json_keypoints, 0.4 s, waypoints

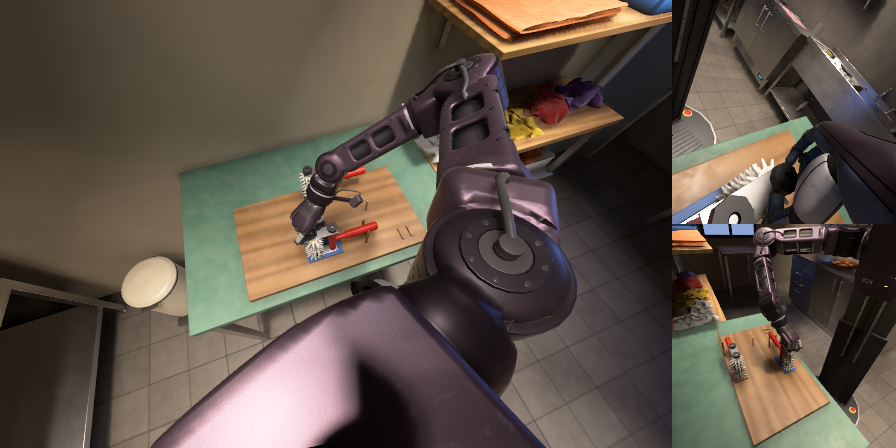R 351 -166 147, 0 0 -100, -11 99 0, 21, tips 13 16 91, 14 61 91, 5 37 55, -9 35 48, -18 35 44. Base. Head -39 62. Camera 101 -44 711, 37 -30 -88, -64 -77 0
{"arm": {"points": [350.3, -166.0, 266.6, 352.9, -186.5, 146.6, 348.4, -145.9, 146.5], "thumb": [12.8, 15.8, 90.5], "index": [13.7, 61.3, 91.3], "middle": [5.4, 37.2, 54.6], "ring": [-8.6, 34.9, 47.7], "little": [-18.4, 34.8, 43.6]}, "base": [0.0, 0.0, 0.000], "head": [-0.688, 1.075]}

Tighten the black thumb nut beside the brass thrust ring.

{"arm": {"points": [350.3, -165.0, 276.0, 358.3, -184.4, 156.1, 342.0, -147.3, 155.9], "thumb": [13.1, 16.0, 90.2], "index": [13.8, 61.8, 91.3], "middle": [5.5, 36.9, 61.0], "ring": [-8.6, 34.0, 53.2], "little": [-18.2, 33.7, 48.0]}, "base": [0.0, 0.1, 0.000]}
